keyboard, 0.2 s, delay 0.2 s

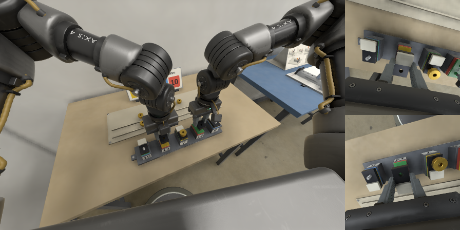R 118 405 295, 0 100 0, -92 0 -38, 34. L -40 405 231, 0 100 0, 93 0 38, 34. Base. Head -10 50. Camera 1363, 0 77 64, 100 0 0

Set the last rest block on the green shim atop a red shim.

R> a1 f4 x34 L> f3 x10
